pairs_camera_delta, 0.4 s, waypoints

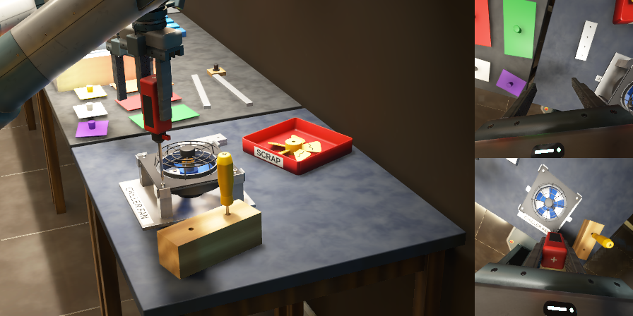R -157 -92 1481, 3 90 43, 73 27 -63, 42. L -248 -143 1864, 3 91 42, 73 26 -63, 92. Base. Camera 777, -3 -91 -42

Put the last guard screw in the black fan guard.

R: position x=+1 y=+8 z=+3 rotation rx=+0.1 ry=+0.0 rz=+0.0 grip=-10 | L: position x=+0 y=+0 z=+0 | base forward=+0 left=+0 turn_left=+0.0
